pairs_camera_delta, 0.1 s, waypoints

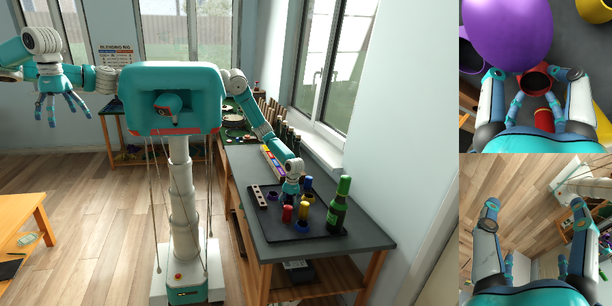R -515 -115 772, -2 90 44, 99 -5 14, 126, tips 0 -73 123, 72 0 123, 0 72 123, -72 0 123. L 295 250 1240, -2 89 45, 95 -12 29, 54, tips 0 33 124, 34 0 123, 0 -34 124, -34 0 123. Base. Camera 793, 2 -90 -44

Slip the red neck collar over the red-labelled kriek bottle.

R: position x=+1 y=+0 z=+0 thumb thumb_x=+0 thumb_y=+0 thumb_z=+0 index index_x=+0 index_y=+0 index_z=+0 middle middle_x=+0 middle_y=+0 middle_z=+0 ring ring_x=+0 ring_y=+0 ring_z=+0 | L: position x=+0 y=+0 z=+0 rotation rx=+0.0 ry=+0.1 rz=+0.0 grip=-5 thumb thumb_x=+0 thumb_y=-2 thumb_z=-1 index index_x=-2 index_y=+0 index_z=+0 middle middle_x=+0 middle_y=+2 middle_z=+0 ring ring_x=+2 ring_y=+0 ring_z=+0 | base forward=-1 left=+0 turn_left=-0.1
